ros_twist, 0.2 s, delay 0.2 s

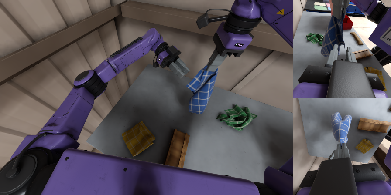R 450 -173 354, 0 0 -100, -100 -4 0, 3. L 483 -95 286, -61 -73 -30, -77 64 0, 26. Base. Head 9 56. Camera 120 10 601, 55 8 -83, 15 -99 0

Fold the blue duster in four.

right_twist: {linear: {x: 0.000, y: 0.000, z: 0.000}, angular: {x: 0.00, y: 0.00, z: 0.00}}
right_gripper: {position: 0.002}
left_twist: {linear: {x: 0.000, y: 0.000, z: 0.000}, angular: {x: 0.00, y: 0.00, z: 0.00}}
left_gripper: {position: 0.026}
cmd_vel: {linear: {x: 0.000, y: 0.000}, angular: {z: 0.00}}
head: {pan: 0.00, tilt: 0.00}
